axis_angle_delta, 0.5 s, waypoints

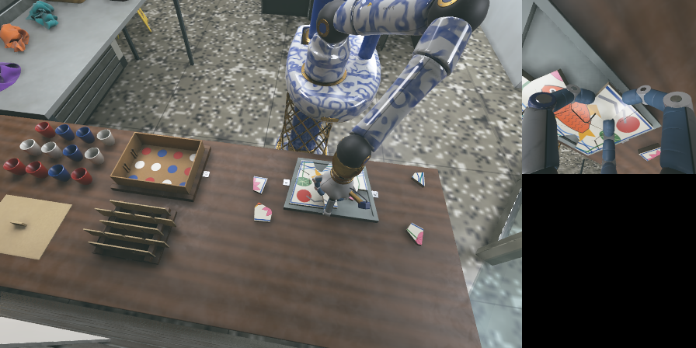R 501 54 42, 1 0 -100, 31 -95 1, 43, tips 0 -30 134, 25 14 132, -26 15 133. Base. Camera 873 -97 753, -52 -8 -85, -15 99 0

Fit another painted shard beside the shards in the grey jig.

position: -0.2 1.0 -0.4; rotation: 0.93 0.32 0.19 0.2; gripper: 2.8; thumb: 0.0 0.8 -0.4; index: -1.2 -0.6 -0.6; middle: 1.2 -0.7 -0.6
base: 0.0 0.0 0.0
